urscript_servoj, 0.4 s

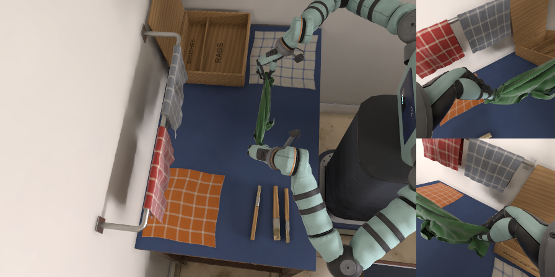R joints 55 58 -35 119 81 -86 97, 513 -131 220, -1 42 -91, 100 0 -1, 0, tips 12 32 106, 19 41 105, 3 41 106. L joints 57 58 -38 118 80 -84 97, 516 124 221, -1 -43 -90, -100 1 0, 0, tips 13 -36 106, 19 -40 105, 7 -43 107. Torso joints 236. Base. Camera 519 560 1364, 13 -37 -92, -99 -12 -9
servoj([0.9561, 1.0076, -0.6126, 2.0812, 1.4056, -1.4967, 1.6904]) # right
rq_move(255) # right
set_thumb([0.012, 0.032, 0.106]) # right
set_index([0.019, 0.041, 0.105]) # right
set_middle([0.003, 0.041, 0.106]) # right
servoj([0.9917, 1.0105, -0.6546, 2.0668, 1.3979, -1.4671, 1.6933]) # left
rq_move(255) # left
set_thumb([0.013, -0.036, 0.106]) # left
set_index([0.019, -0.040, 0.105]) # left
set_middle([0.007, -0.043, 0.107]) # left
set_torso([0.236])
set_base([0.000, 0.000, 0.0000])

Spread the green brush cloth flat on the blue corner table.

servoj([0.9548, 1.0085, -0.6120, 2.0811, 1.4058, -1.4959, 1.6891]) # right
rq_move(254) # right
set_thumb([0.014, 0.047, 0.101]) # right
set_index([0.017, 0.034, 0.102]) # right
set_middle([0.004, 0.037, 0.103]) # right
servoj([0.9918, 1.0155, -0.6516, 2.0667, 1.4031, -1.4666, 1.6902]) # left
rq_move(253) # left
set_thumb([0.016, -0.061, 0.095]) # left
set_index([0.016, -0.026, 0.098]) # left
set_middle([0.005, -0.032, 0.101]) # left
set_base([0.000, 0.000, 0.0002])
